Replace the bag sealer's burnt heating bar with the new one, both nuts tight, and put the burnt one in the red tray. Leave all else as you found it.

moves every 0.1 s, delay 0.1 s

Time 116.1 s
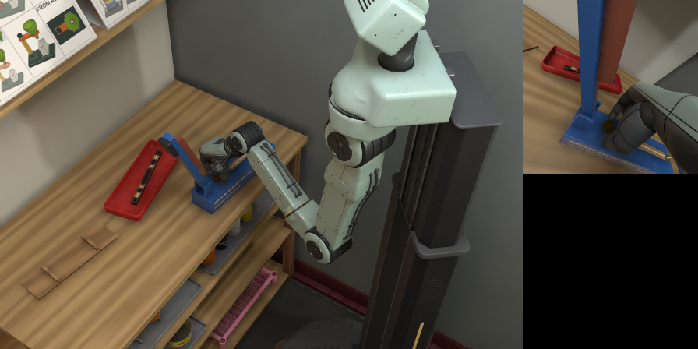C547 R461866589500600500432500574020t517529648i520583650m508553580r486550571e536843510

Rm500500503r500500505
Rm500500503r500500503
Ri499500500m500500503
hold
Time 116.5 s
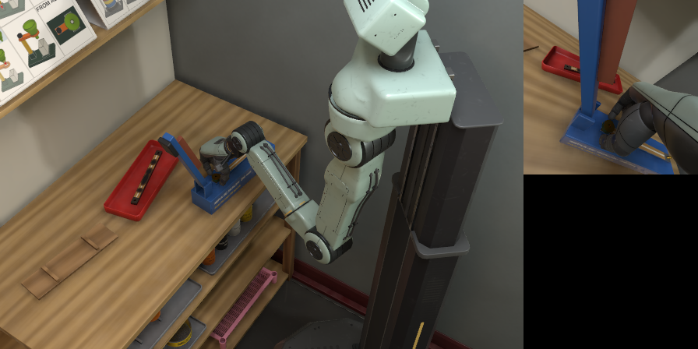C547 R461866589500600500432500574021t519528648i520584650m508552587r486549579e536843510

R500498500t500498500i499503500
R500491499501498501500
R501483500503496503500
R503479507506494504500
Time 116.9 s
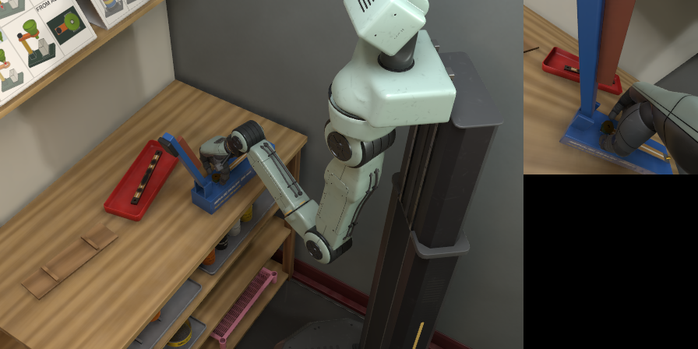C547 R461864589499600501431499573023t519527648i519586650m508552589r487548579e536843510

R504479517508492505500
R506483529511490506500
R508489538512490506500
R509492543513490506500
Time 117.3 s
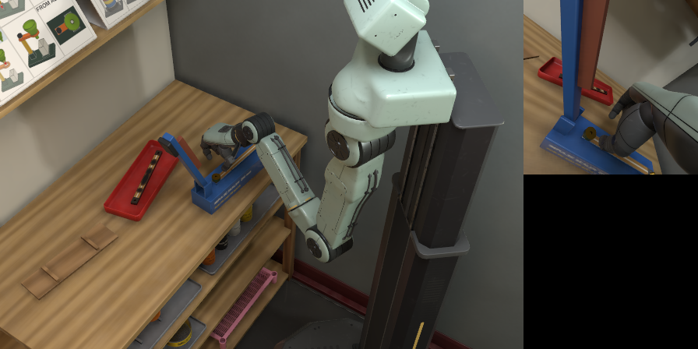C547 R462855596491599513424485563024t519526648i519587650m508552589r487548579e537843511

R509493545512490505500
R508497547507490501500
R507501549501489497500
R506504548496489494500
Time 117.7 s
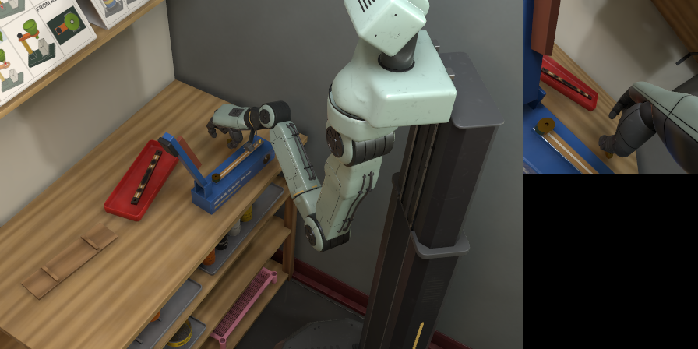C547 R466852617483595526416472547024t519526648i519587650m508552589r487548579e535841521

R506507545493490492500
R505509539492491491500
R504510535492492491500
R504516529493493492500
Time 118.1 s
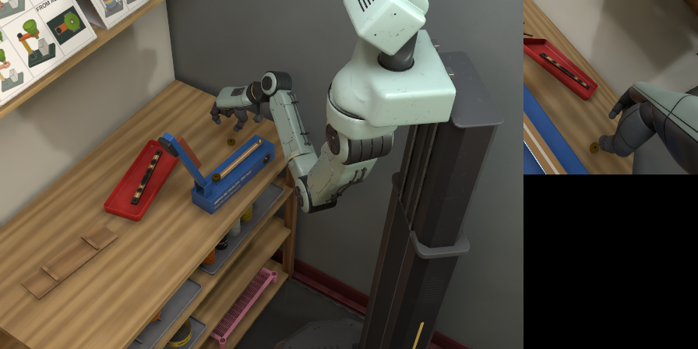C547 R469856636490598514407485534024t519526648i519587650m508552589r487548579e530832545

R503527520494494494500
R501534510495495496500
R500531503497497498500
R500525500498499499500
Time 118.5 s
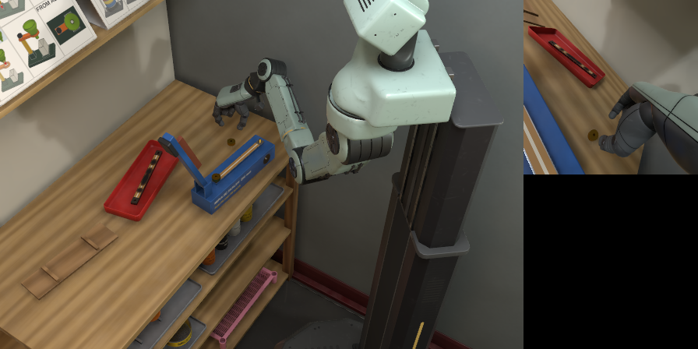C547 R471867645498600503403498525024t519526648i519587650m508552589r487548579e527823560

R500518499499499499500
R499512500500499499500
hold
R500501499
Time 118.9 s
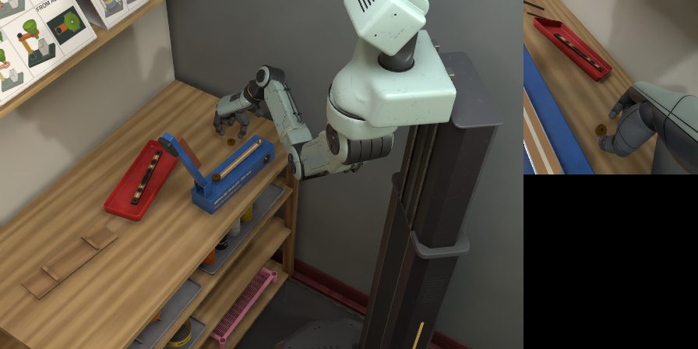C547 R471876645500600500403500523024t519526648i519587650m508552589r487548579e526822561

hold
hold
hold
hold
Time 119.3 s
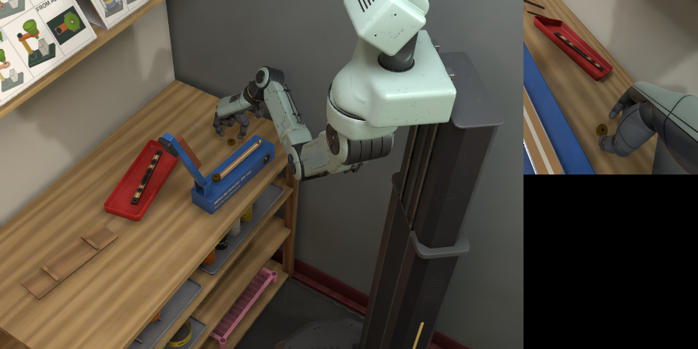C547 R471876645500600500403500523024t519526648i519587650m508552589r487548579e526822561

hold
R500508501
R500516501t501504500i501496500m500500499
R500517500t500501500i500499500m499500500
R500513500t500502500i500498500
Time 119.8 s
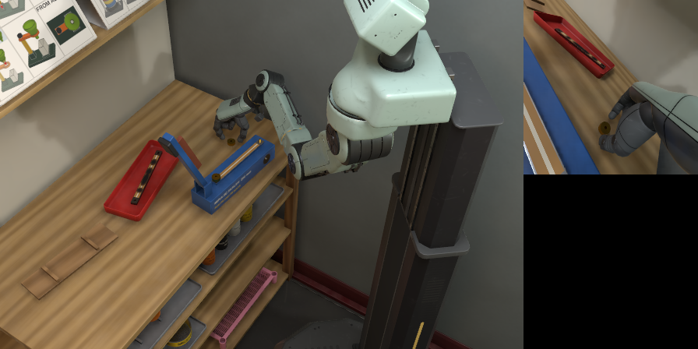C547 R471881645500600500403500523022t519528648i520585650m508552589r487548579e526822561

R500506500500500500500t500499500
R500501500
hold
Rt500500501i500498500
Rt500504500i500495500
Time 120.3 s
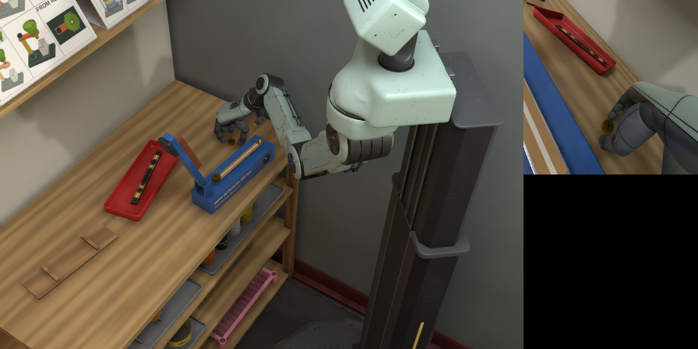C547 R471883646500600500403500523022t519527648i520585650m508552589r487548579e526822561

hold
Rt500505500i500495500
Rt500504500i501495500
Rt500503500
